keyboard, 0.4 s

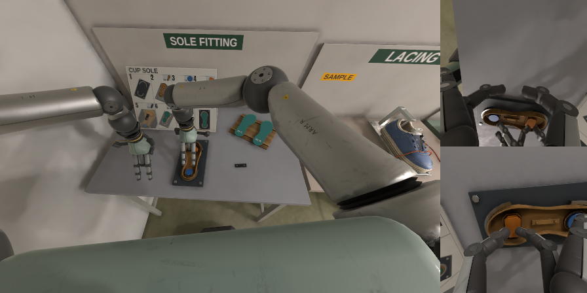R -137 603 416, 0 100 -1, -6 -1 -100, 7, tips 0 -15 144, 23 100 131, 0 10 145, -23 100 131. L -311 572 336, 0 100 -1, -5 1 100, 25, tips 0 22 128, 23 -102 130, 0 -20 130, -23 -102 129. Base. Camera 653, 0 82 57, 100 0 0

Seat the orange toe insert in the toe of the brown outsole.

R> d1 f5 s1 z2 thumb 0 1 0 middle 0 -2 -1
